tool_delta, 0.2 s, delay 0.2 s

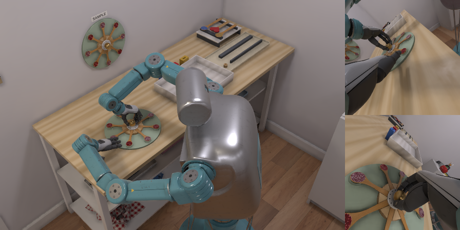R -226 1275 1308, 0 100 0, 86 0 52, 26, tips 16 26 125, 24 67 126, 7 67 125. L -328 1310 1113, 1 100 3, -44 3 -90, 28, tips 56 -104 74, 27 -140 101, 4 -154 102. Base. Camera 2120, -1 68 73, 100 2 0

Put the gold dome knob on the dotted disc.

R501501503500500500486t501520495i499490498m500491497 L500500500500500500501t500500500i500497496m500500500
